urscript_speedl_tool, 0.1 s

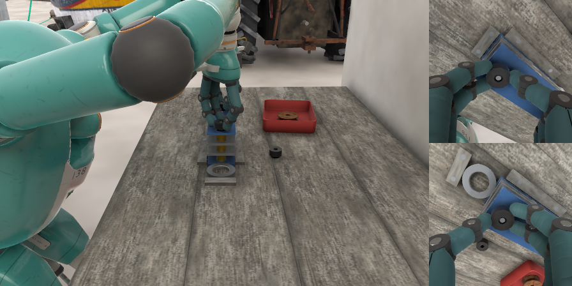R 10 288 735, 0 100 4, -58 -3 81, 18, tips 0 -18 145, 12 18 146, -12 17 146. L 13 289 855, -1 100 -4, 58 -2 -81, 17, tips 0 17 145, 12 -17 146, -12 -17 146. Base. Camera 385, -1 42 91, 100 2 0

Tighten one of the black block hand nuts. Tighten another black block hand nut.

speedl(in_tool([0.000, 0.000, 0.000, -0.03, -0.01, 1.57]), a=5) # right
rq_move(249) # right
set_thumb([0.000, 0.000, 0.000]) # right
set_index([0.000, 0.013, 0.005]) # right
set_middle([0.000, 0.000, 0.000]) # right
speedl(in_tool([-0.001, 0.000, 0.003, 0.00, 0.00, 1.58]), a=5) # left
rq_move(251) # left
set_thumb([0.000, -0.019, -0.009]) # left
set_index([0.000, 0.000, 0.000]) # left
set_middle([0.000, 0.013, -0.006]) # left
set_base([0.000, 0.000, 0.00])
